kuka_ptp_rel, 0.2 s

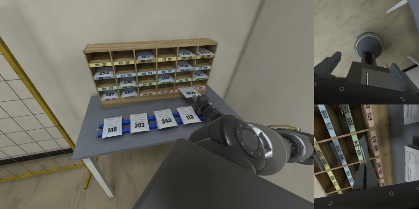R joints -60 43 37 108 27 -20 151, 273 -781 907, 71 -69 -13, -9 9 -99, 3. L joints 162 20 -99 114 -72 67 -170, 300 119 1289, 0 0 -100, 0 -100 0, 110. Torso joints 695. Base. Head -57 39. Camera 97 -72 1402, 43 -65 -63, -83 -55 0

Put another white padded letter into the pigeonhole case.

R: PTP_REL {A1 3.86, A2 -0.17, A3 1.34, A4 -2.51, A5 -4.21, A6 0.59, A7 -0.41}
R: GRIP(0.0)
L: PTP_REL {A1 0.01, A2 -0.06, A3 -0.02, A4 -0.06, A5 0.00, A6 0.01, A7 -0.02}
